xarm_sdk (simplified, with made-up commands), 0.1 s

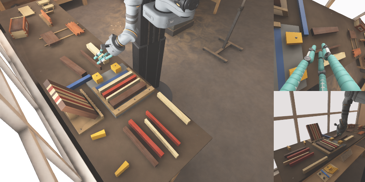R 50 -480 101, -45 -55 -70, -45 -54 71, 26. Base. Camera 916 -710 863, -54 32 -78, 51 86 0
arm.set_servo_cartesian([50.2, -480.3, 101.2, 134.7, -0.5, -39.6])
arm.set_gripper_position(170)
base.move(0.0, 0.0, 0.0)

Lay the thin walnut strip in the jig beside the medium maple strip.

arm.set_servo_cartesian([9.1, -487.2, 100.0, 134.3, -0.7, -51.9])
base.move(-0.1, 0.1, 0.0)
